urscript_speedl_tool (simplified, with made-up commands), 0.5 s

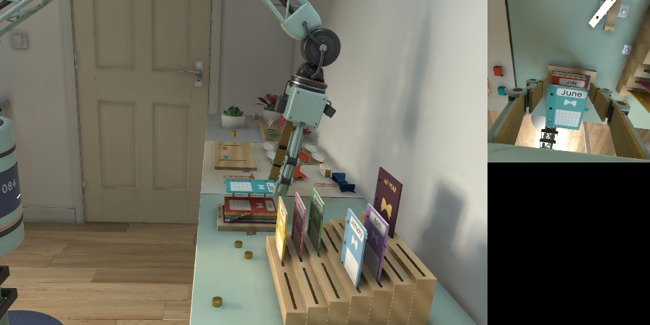R 110 357 1006, -20 98 -1, 7 0 -100, 90. Base. Camera 466, 2 30 95, 100 -6 0

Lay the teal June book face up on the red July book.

speedl(in_tool([0.012, 0.000, 0.060, 0.00, 0.00, 0.00]), a=5)
rq_move(140)
set_base([0.000, 0.000, 0.000])
